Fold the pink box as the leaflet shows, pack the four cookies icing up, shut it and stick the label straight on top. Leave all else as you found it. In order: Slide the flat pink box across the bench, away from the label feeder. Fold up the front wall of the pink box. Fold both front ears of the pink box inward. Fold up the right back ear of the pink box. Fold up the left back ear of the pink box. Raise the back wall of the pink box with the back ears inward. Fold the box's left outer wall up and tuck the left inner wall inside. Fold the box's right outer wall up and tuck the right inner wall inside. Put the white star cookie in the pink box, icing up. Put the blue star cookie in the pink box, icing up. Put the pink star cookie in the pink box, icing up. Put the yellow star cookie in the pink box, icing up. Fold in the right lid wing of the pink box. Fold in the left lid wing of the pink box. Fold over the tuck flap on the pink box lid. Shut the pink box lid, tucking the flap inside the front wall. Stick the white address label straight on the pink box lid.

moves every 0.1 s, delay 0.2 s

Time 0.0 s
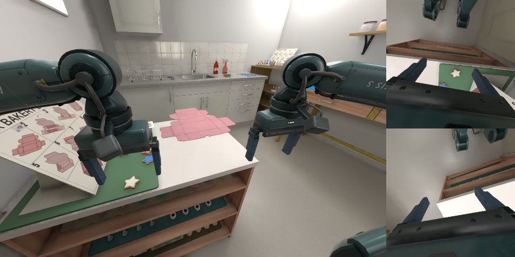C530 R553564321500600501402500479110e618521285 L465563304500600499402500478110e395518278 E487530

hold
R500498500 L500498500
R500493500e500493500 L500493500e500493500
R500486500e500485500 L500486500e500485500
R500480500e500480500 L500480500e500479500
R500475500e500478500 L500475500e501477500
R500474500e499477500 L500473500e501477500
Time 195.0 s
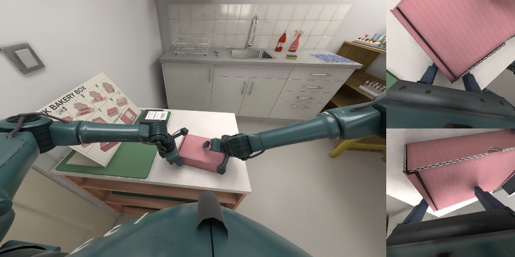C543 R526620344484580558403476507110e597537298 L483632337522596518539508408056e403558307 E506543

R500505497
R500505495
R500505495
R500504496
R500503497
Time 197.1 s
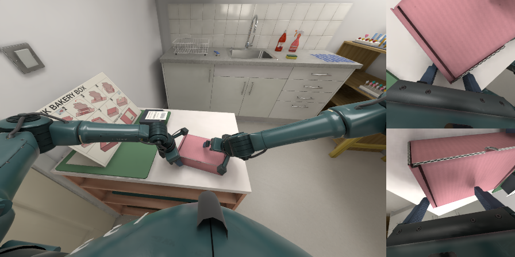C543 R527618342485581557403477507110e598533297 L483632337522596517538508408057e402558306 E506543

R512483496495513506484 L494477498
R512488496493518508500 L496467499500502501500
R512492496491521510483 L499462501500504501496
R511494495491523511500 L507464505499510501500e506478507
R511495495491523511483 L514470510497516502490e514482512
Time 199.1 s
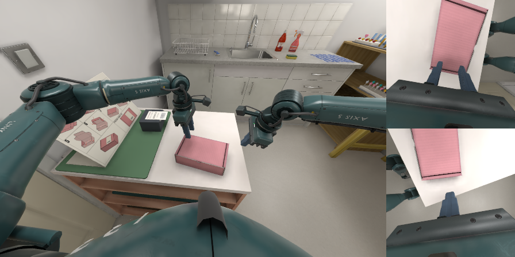C543 R549599333480596521525484595000e619531278 L498601349516599494471499404039e422543318 E506543

R499500500500500500500
hold
hold
L497499504504490491497
L494498509507480481495
L491496511508477477500
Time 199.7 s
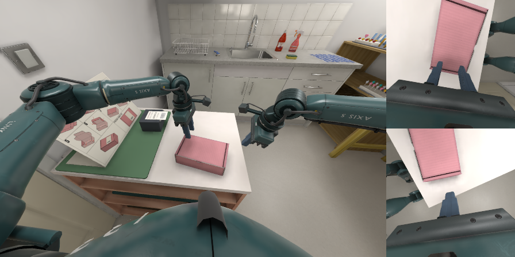C543 R549599333479596520529486595000e620532277 L498601349516599494471499404039e422543318 E506543

L491495511508477478497
L490496512508476479500
L487496515508475481500
L481497521508474487500
L476499526508472494500
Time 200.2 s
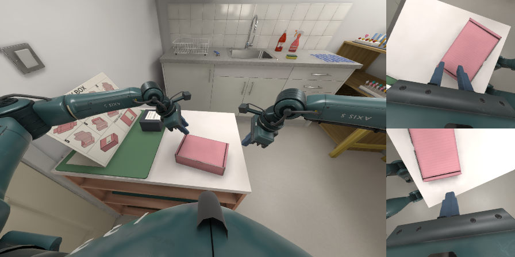C543 R549599333479596520529486595000e620532277 L493599354548585521514516402031e401549307 E506543

L471501531507470500500
L467501534507468503500e501501501
L467502535507468506500
L470504533507469508500
L478509531507471513500
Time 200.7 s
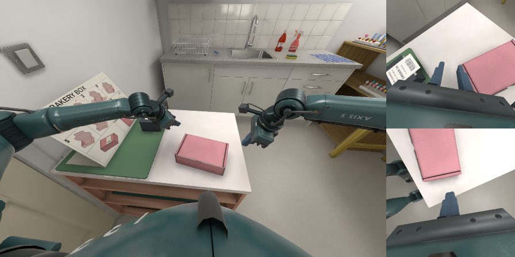C543 R549599333479596520529486595000e620532277 L480599368535575556563526427031e395552302 E506543

L486513530508474517500
L492516528508475521500
L496517526507476523500e563507526
L499516524506478522500e569500523
Re499496500 L499513522506479521500e571495516
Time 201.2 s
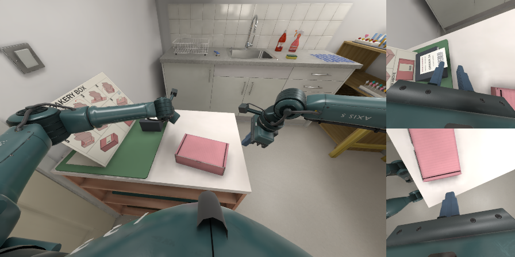C543 R549599333479596520529486595000e620531277 L469604385482567572579553470031e412556312 E506543

L499507515504486515500e552498508
L500502506502494507500e524500502
R500500500 L499501500
hold
hold
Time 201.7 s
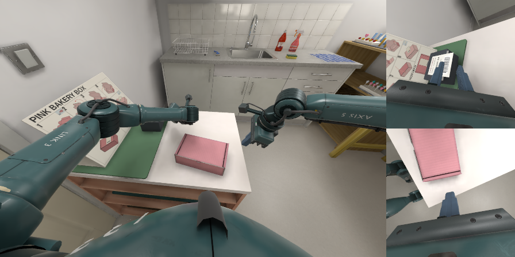C543 R549599333479596520529486595000e619530277 L468609394444549567564576498031e440556319 E506543

hold
L492508503e498498500
L484515506e496497500
L482514505e494495500
L484510503e493494500
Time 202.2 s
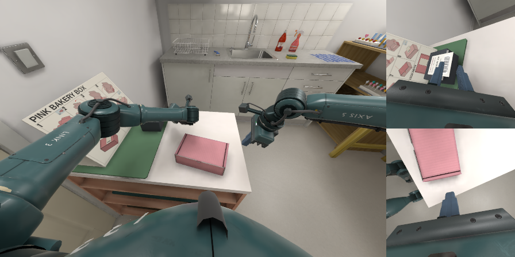C543 R549598333479596520529486595000e620530277 L467611395444549567564576497031e440555319 E506543

L485507501e492496500
L487503501
L491496501
L495491500
L495489500
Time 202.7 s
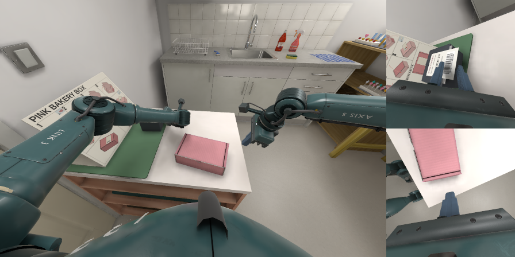C543 R549598333479596520529486595000e620530277 L458615397444549567564576498031e436553319 E506543

L495490500500500500497
L495492500
L496494500500500500486
L500497500
L503500500500500500481
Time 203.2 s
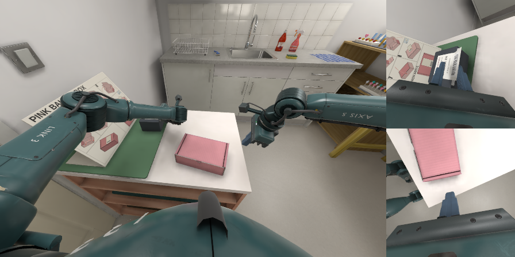C543 R549598333479596520529486595000e620530277 L456610397444549567564576498028e432550319 E506543

L505502500
L504502500500500500500
hold
L501500500
L500494500
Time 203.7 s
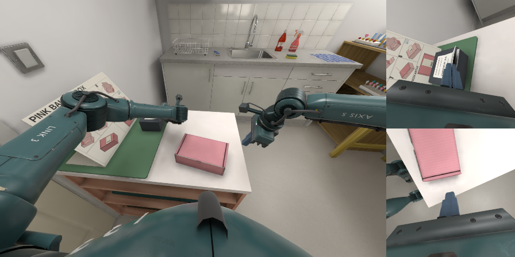C543 R549598333479596520529486595000e620530277 L457610397444549567565576497000e433550320 E506543

L500488500
L501485500
L501485500
L500491500
hold
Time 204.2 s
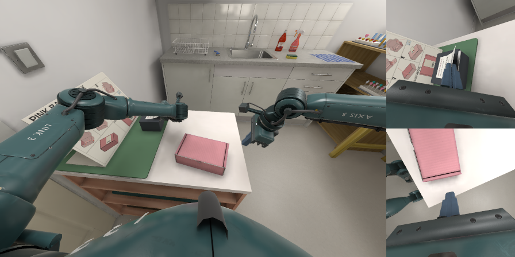C543 R549598333479596520529486595000e620530277 L457605397445550567565576497000e432547320 E506543

hold
L498482500500500497500
L497465499500501494500
L500461496499504492500
L505471491497508490500
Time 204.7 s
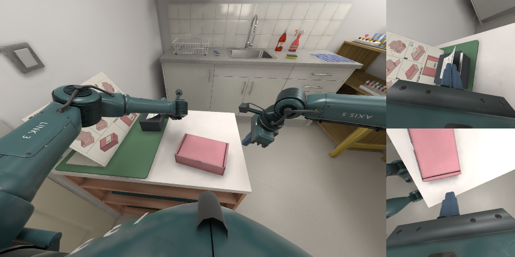C544 R549598333479596520529486595000e620530277 L457602396445550567566575497000e430545319 E506543

L513481483496515487500
L519490475495521484500
L524495470494525483500
L527497468494527483500e459498478
L530499467496528487500e467500480
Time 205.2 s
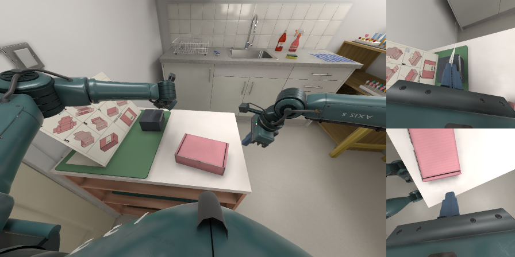C543 R549598333479596520529486595000e620530277 L462588389472564572578559478000e413536314 E506543

L532500465499529492500e475501483
L534502464502531498500e482503487
L535502465505532503500e490501492
L535503465507532505500e494500495
L535504465509532505500
